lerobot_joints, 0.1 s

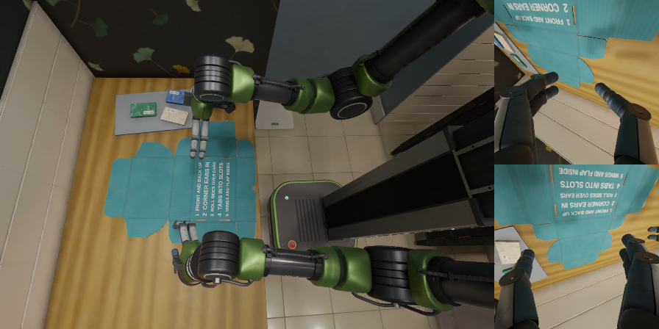R joints -5 12 100 -21 -98 -88, 589 -176 1040, 24 34 -91, -9 94 33, 126, tips 0 -75 146, 12 74 147, -12 74 147. L joints -9 10 90 -17 -72 -76, 639 110 992, 45 -47 -76, 23 88 -41, 55, tips 0 37 146, 12 -35 147, -12 -35 147. Torso joints 792. Base. Camera 505 143 1675, -8 -33 -94, -100 6 7
{"right_j1.pos": -4.6, "right_j2.pos": 12.0, "right_j3.pos": 99.8, "right_j4.pos": -21.4, "right_j5.pos": -97.6, "right_j6.pos": -88.3, "right_grip.pos": 100, "right_thumb_x.pos": 0.0, "right_thumb_y.pos": -74.9, "right_thumb_z.pos": 145.6, "right_index_x.pos": 11.5, "right_index_y.pos": 73.7, "right_index_z.pos": 146.7, "right_middle_x.pos": -11.5, "right_middle_y.pos": 73.7, "right_middle_z.pos": 146.7, "left_j1.pos": -8.9, "left_j2.pos": 10.0, "left_j3.pos": 89.8, "left_j4.pos": -17.3, "left_j5.pos": -72.3, "left_j6.pos": -76.3, "left_grip.pos": 43, "left_thumb_x.pos": 0.0, "left_thumb_y.pos": 36.5, "left_thumb_z.pos": 145.6, "left_index_x.pos": 11.5, "left_index_y.pos": -35.1, "left_index_z.pos": 146.9, "left_middle_x.pos": -11.5, "left_middle_y.pos": -35.1, "left_middle_z.pos": 146.9, "t1.pos": 792.1, "forward.pos": 0.0, "left.pos": 0.0, "turn_left.pos": 0.0}

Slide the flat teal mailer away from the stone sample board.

{"right_j1.pos": -2.6, "right_j2.pos": 13.1, "right_j3.pos": 91.2, "right_j4.pos": -20.7, "right_j5.pos": -90.0, "right_j6.pos": -87.4, "right_grip.pos": 100, "right_thumb_x.pos": 0.0, "right_thumb_y.pos": -74.8, "right_thumb_z.pos": 145.6, "right_index_x.pos": 11.5, "right_index_y.pos": 73.6, "right_index_z.pos": 146.8, "right_middle_x.pos": -11.5, "right_middle_y.pos": 73.6, "right_middle_z.pos": 146.8, "left_j1.pos": -8.9, "left_j2.pos": 10.6, "left_j3.pos": 82.4, "left_j4.pos": -17.8, "left_j5.pos": -65.8, "left_j6.pos": -74.7, "left_grip.pos": 44, "left_thumb_x.pos": 0.0, "left_thumb_y.pos": 36.8, "left_thumb_z.pos": 145.6, "left_index_x.pos": 11.5, "left_index_y.pos": -35.4, "left_index_z.pos": 147.0, "left_middle_x.pos": -11.5, "left_middle_y.pos": -35.4, "left_middle_z.pos": 147.0, "t1.pos": 792.1, "forward.pos": 0.0, "left.pos": 0.1, "turn_left.pos": 0.0}
